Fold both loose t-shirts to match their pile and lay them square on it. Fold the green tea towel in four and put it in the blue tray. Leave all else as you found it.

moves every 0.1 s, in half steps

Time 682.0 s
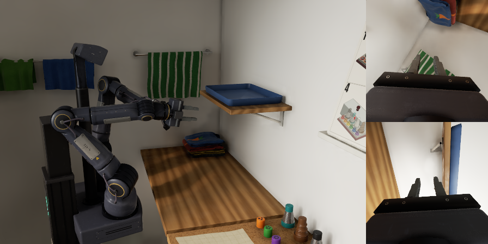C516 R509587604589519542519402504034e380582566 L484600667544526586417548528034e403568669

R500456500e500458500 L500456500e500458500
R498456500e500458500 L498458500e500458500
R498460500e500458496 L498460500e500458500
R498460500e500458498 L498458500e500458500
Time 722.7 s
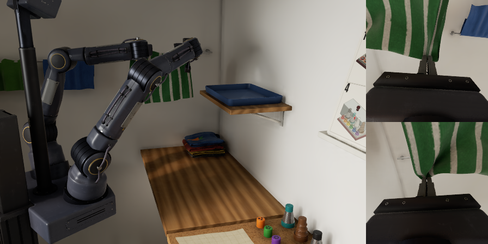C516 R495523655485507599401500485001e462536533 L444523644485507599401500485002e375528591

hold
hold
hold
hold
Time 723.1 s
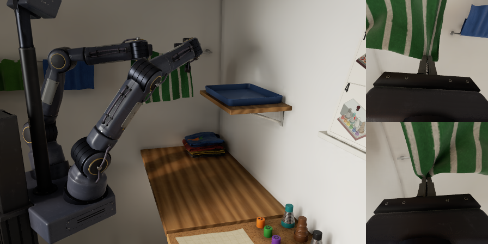C516 R495523655485507599401500485001e462536533 L444523644485507599401500485002e375528591

hold
hold
hold
hold
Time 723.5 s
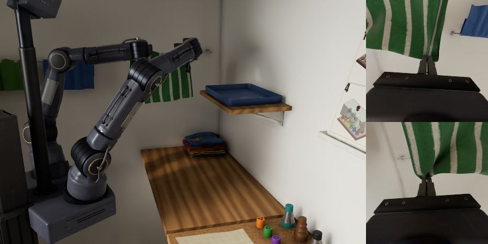C516 R495523655485507599401500485001e462536533 L444523644485507599401500485002e375528591

hold
hold
hold
hold
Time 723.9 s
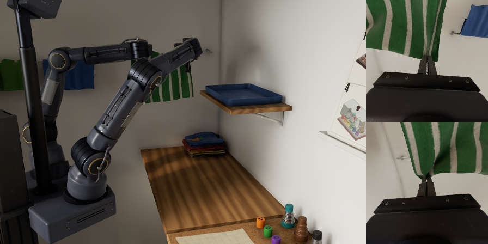C516 R495523655485507599401500485001e462536533 L444523644485507599401500485002e375528591

hold
hold
hold
hold
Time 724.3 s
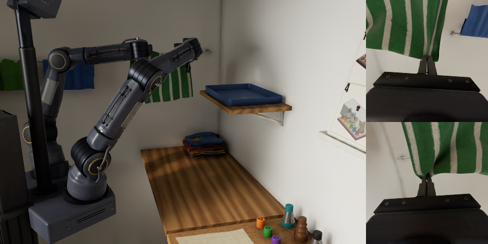C516 R495523655485507599401500485001e462536533 L444523644485507599401500485002e375528591

hold
hold
hold
hold
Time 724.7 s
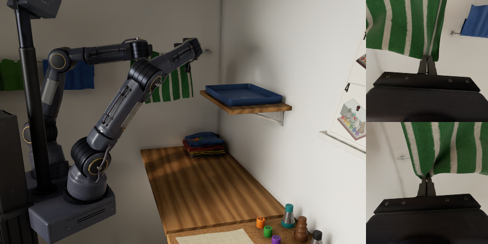C516 R495523655485507599401500485001e462536533 L444523644485507599401500485002e375528591

hold
hold
R494508499496500498500 L492508497496500498500
R490520497490498495500 L490520495490498495500
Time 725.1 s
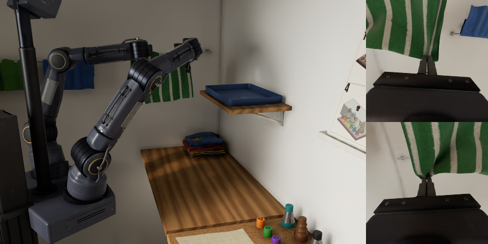C516 R495524655485508599401500485001e462536533 L444524644485508598401500485002e375528591

R489530493483498492500 L487532493482498494500
R487540493479498492500 L485540492477498492500
R487546493477498490500 L483546492475496491500
R487550491475496489500 L485550490475496491500
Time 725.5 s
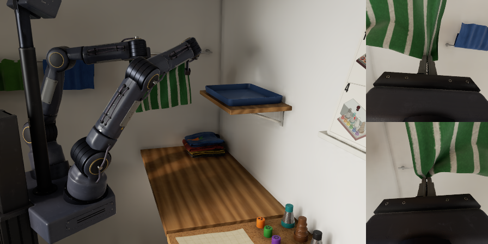C516 R493532654484523596402504483001e460535533 L441532642484524596402503482002e373527592

R489550491473496489500 L489554491475496491500
R491552491473496489500 L491554491473496489500
R495554491475498489500 L493554491473498489500
R497556492475500487500 L495554491475498489500
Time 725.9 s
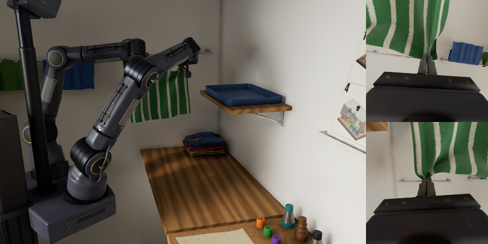C516 R492544652484542589402508479001e459534535 L440544640484543589402506479002e372526595

R497558492475502487500 L497558492475500491500
R499556492475502487500 L497558492475502491500
R499560492475504485500 L497560492473502489500
R499562492475504485500 L499562492473504489500
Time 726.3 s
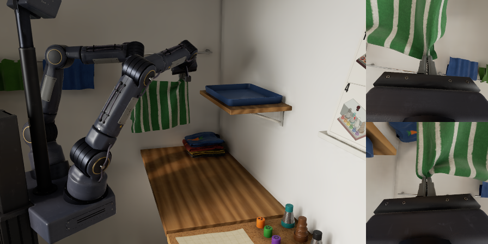C516 R493555650489558581403512479001e456533537 L440556638487558581403509478002e369525599

R501560492475504485500 L499562490475504491500
R501562490475504485500 L499562490475502491500
R503564490475506485500 L499562490475502489500
R503562492475506487500 L499562490473504489500
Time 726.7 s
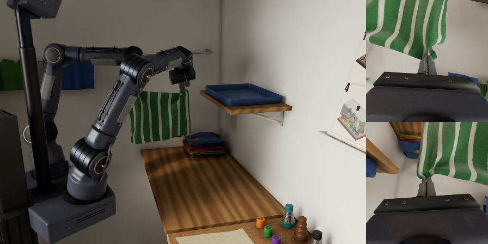C516 R494571648500573568404520479001e454532540 L441571636494574567403512478002e366525604

R503560492475504487500 L499560490473504489500
R503558492475504485500 L499558492475502491500
R507558491475506485500 L503558492475504493500
R509556493475508487500 L507556493473504493500
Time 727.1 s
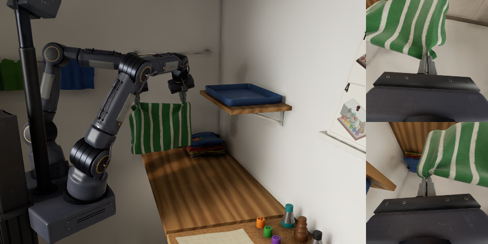C516 R495584647510584553406525479001e452533546 L441584635500586552403514478002e363524608

R515554495475508487500 L511554493473504493500
R518552498477508488500 L515552495475504493500
R522554496477508488500 L520554496475504493500
R526552497475508487500 L524552496473504493500
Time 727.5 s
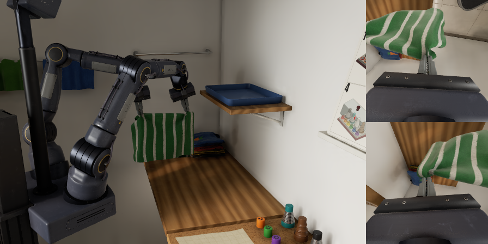C516 R500596646521591537407530479001e451535555 L445596634506594534403514478002e365526613

R528550497477508488500 L524550496475504493500
R526544499479508490500e507528547 L524546498477504494500
R520536498483506490500 L520536498480504494500
R516524498489504493500 L514524499486502497500
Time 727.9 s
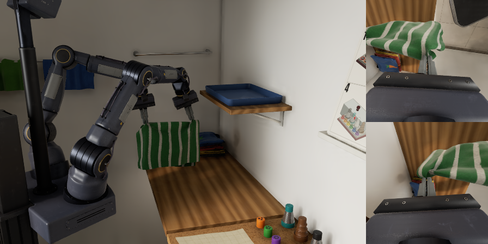C516 R506606646529593520408533479001e452540565 L451606634510598516403514478002e369528619

R506510499494502495500
L500502498498500498500
R498498498
hold
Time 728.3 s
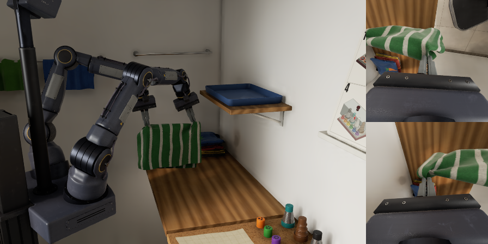C516 R507608646531593518409535479001e452541566 L452608633512598513404514478002e370529620

hold
hold
L498498498
R500498498500500500500 L500498496
